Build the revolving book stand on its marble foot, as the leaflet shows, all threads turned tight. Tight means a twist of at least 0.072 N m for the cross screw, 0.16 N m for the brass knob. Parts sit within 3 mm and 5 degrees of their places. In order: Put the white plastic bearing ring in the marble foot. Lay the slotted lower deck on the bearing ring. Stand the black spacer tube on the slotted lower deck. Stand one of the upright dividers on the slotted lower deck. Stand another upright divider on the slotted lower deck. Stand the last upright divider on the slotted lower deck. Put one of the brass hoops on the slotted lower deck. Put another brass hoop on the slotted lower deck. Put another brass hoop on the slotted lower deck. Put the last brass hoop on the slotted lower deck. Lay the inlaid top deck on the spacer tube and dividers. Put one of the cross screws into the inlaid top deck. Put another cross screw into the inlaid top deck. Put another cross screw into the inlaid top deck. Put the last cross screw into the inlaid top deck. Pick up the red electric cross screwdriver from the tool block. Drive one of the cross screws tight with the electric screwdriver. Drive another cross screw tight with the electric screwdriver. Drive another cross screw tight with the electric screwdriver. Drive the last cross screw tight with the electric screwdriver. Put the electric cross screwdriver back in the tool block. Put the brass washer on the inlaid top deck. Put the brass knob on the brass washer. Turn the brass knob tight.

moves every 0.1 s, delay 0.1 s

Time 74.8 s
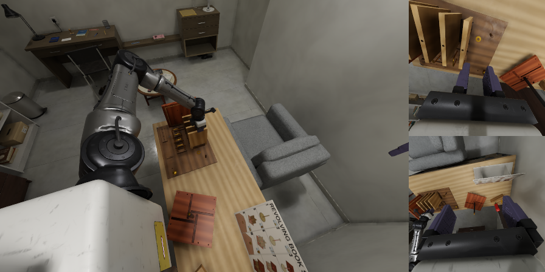C558 R609571271500600500533500406094e573538199 L489682378500600500539500408029e432579369 E571558

L494527512500503500500
L497520506500503500500
L499510502
L500503500
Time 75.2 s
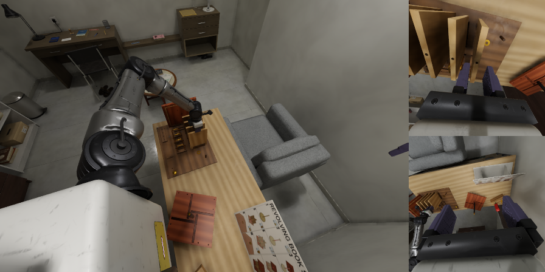C558 R609571271500600500533500406094e573538199 L486693383500600500534500406029e436584369 E571558

hold
hold
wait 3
L500509500
L499518500500501500500e511508500
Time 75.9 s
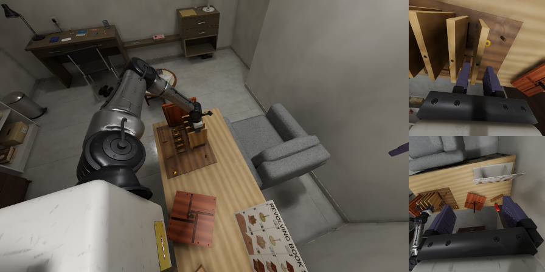C558 R609571271500600500533500406094e573538199 L486693383500600500534500406029e437584369 E571558

L500522499e514511500
L501521501e513512499
L500519500
L499514500
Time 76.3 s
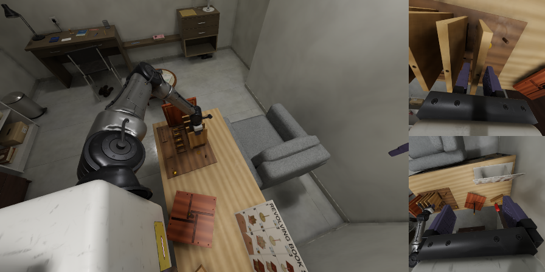C558 R609571271500600500533500406094e573538199 L486702383500600500533500406029e442590368 E571558

L499508500
hold
hold
L500499500500500500471
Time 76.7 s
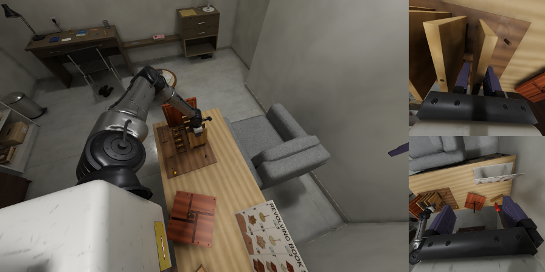C558 R609571271500600500533500406094e573538199 L486705383500600500534500406029e443591368 E571558

hold
hold
hold
hold
hold
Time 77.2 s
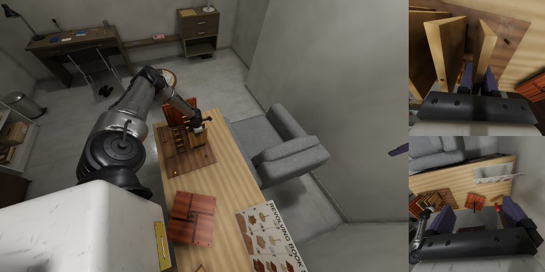C558 R609571271500600500533500406094e573538199 L486705383500600500534500406012e443591368 E571558

hold
hold
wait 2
L500486500
L500471500
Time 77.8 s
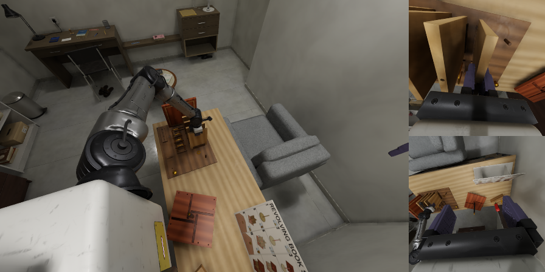C558 R609571271500600500533500406094e573538199 L486703383500600500534500406012e442590369 E571558

L501459498
L502453490
L505455474
L508460458500499499500
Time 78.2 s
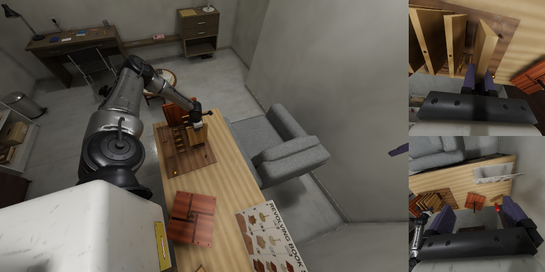C558 R609571272500600500533500406094e573538199 L487684378500600500534500406012e432579369 E571558

L510471446500498500500
L512480441500498500500
L513488438499498500500
L513492437499497500500
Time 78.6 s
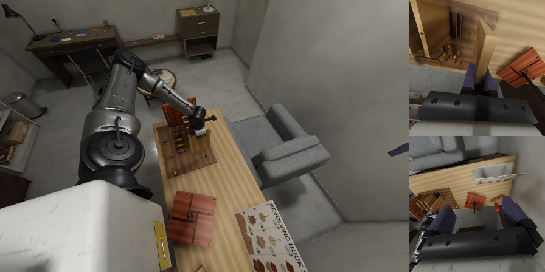C558 R609571271500600500533500406094e573538199 L492675353500600501536501407012e430577369 E571558

L513495437499496500500
L513497437499496500500e530518503
L513499437499497500500
L514500437500497499500
